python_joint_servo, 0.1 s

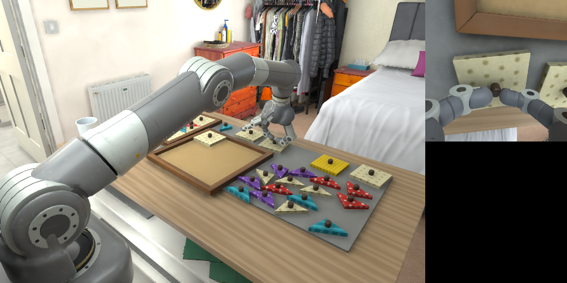R joints 5 65 13 39 -24 76 -110, 875 35 35, 21 15 -97, -1 99 16, 8, tips 0 -17 159, 30 124 157, 0 14 161, -30 125 157. Torso joints 799. Base. Camera -46 -461 533, 67 59 -44, 66 -75 -1
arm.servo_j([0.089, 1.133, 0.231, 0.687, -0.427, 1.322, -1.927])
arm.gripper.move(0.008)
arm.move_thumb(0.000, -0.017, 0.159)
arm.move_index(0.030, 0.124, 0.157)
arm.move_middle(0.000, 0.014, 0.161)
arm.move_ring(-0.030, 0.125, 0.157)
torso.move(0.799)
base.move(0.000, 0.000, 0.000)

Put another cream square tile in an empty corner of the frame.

arm.servo_j([0.087, 1.120, 0.226, 0.694, -0.426, 1.324, -1.908])
arm.gripper.move(0.000)
arm.move_thumb(0.000, -0.016, 0.157)
arm.move_index(0.030, 0.118, 0.162)
arm.move_middle(0.000, 0.010, 0.158)
arm.move_ring(-0.030, 0.118, 0.163)
base.move(0.000, 0.000, 0.001)
